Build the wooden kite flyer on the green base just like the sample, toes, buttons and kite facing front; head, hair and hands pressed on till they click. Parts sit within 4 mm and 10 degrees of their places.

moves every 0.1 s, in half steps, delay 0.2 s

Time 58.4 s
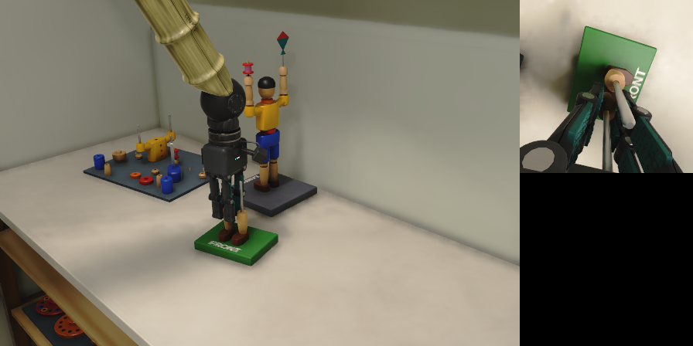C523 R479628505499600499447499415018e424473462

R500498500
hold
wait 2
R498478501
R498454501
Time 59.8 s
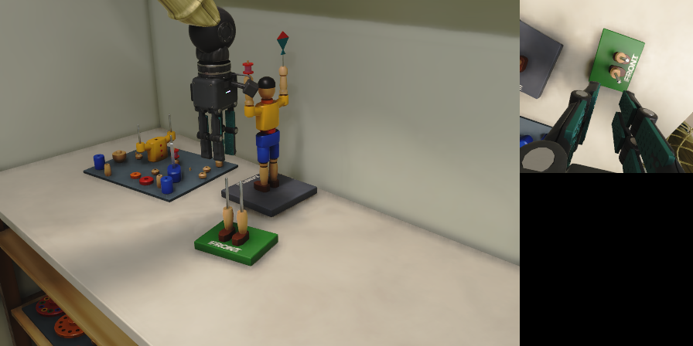C523 R474595513500600499450499413028e409458454

R441512599500488500500
R439524600501488502500e486520561
R439526600501486502500e490524559
R440526597502486499500e485526561
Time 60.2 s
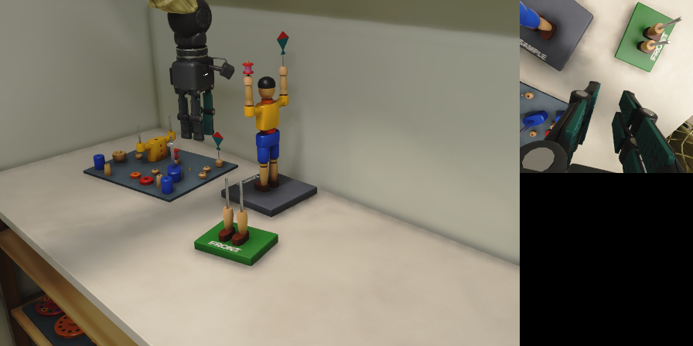C523 R461594534500600499458499409028e401457465

R439526600502488499500e481528563
R437524600503488501500
R439524600503488501500
R440526597502488499500
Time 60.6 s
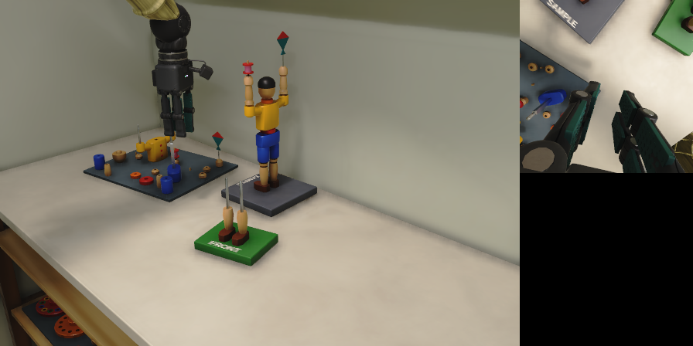C523 R448599556500600499467499405028e397463480

R440526597502488499500
R440528597502488499500
R443536594502488499500
R449550585503490501500e490554559
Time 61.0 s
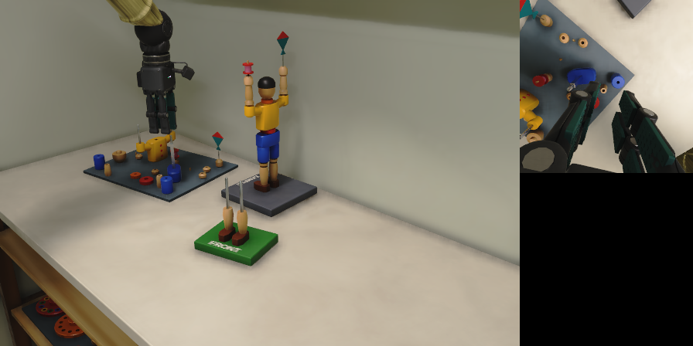C523 R434605578500600499477499403028e391471494

R459572567503492501500e501560555
R473590547502494499500e505564554
R486592525502496499500
R495582508
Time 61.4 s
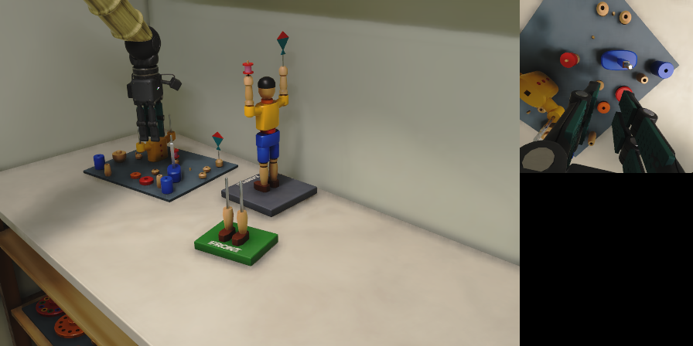C523 R424618595500600499484499401028e388483508

R500558500
R501536497
R500520500
R500510500
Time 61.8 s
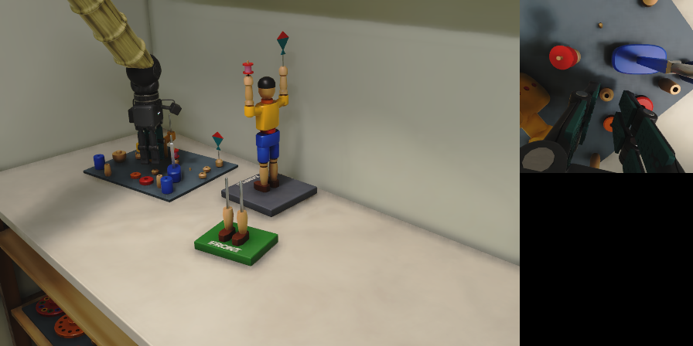C523 R423634598500600500485500401028e389494516

hold
hold
hold
hold
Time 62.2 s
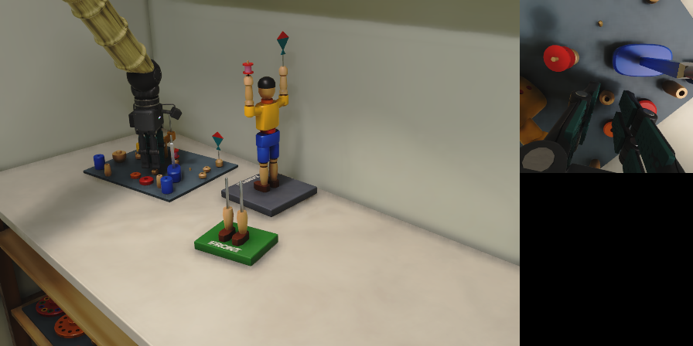C523 R423636598500600500485500401028e390496517

R502512499
R504522499
R502524499
R500522500
R499516498
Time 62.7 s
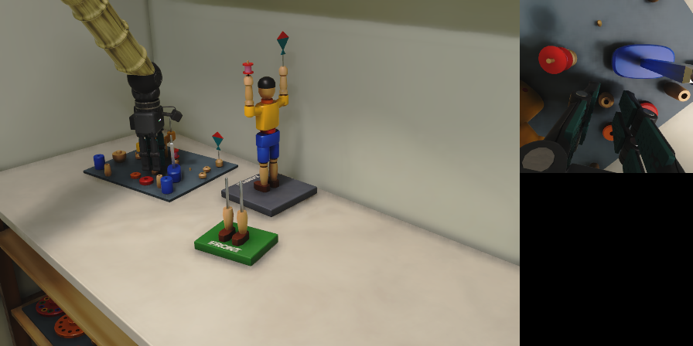C523 R423638598500600500485500401028e390497518

R499508498
hold
hold
hold
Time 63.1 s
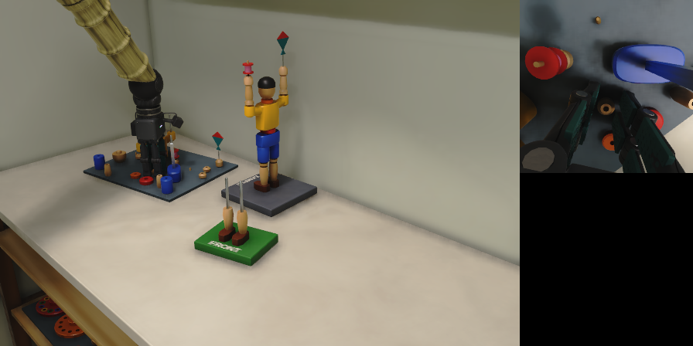C523 R423642597500600500485500401028e391499519

R500500500500500500482
hold
hold
hold
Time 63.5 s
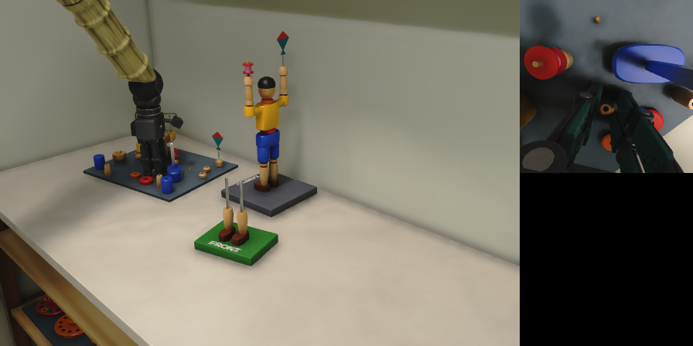C523 R423642597500600500485500401017e391499519

R500490500
R500476500
R498454501
R498434501
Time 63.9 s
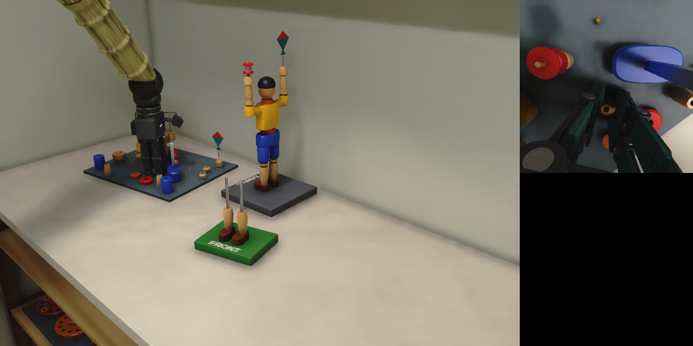C523 R424641597500600500485500401017e391499519

R501414497
R507396491e493440458
R518394474500502500500e502436448
R532406449498506501500
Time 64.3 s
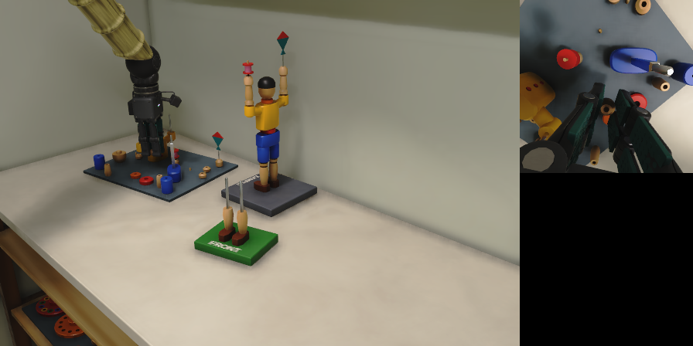C523 R424625597500600500485500401017e388490514

R544430430498508501500
R556458415498508501500
R562478404498508501500
R565486401500510500500
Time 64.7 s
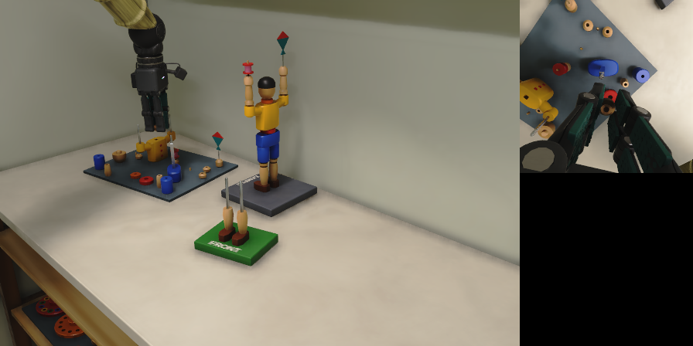C523 R432606585500600500481500402017e389476501

R565488399500510500500e537470435
R565490399498510501500e538474437
R566492398498508501500e535478440
R565490401497508499500e531478439
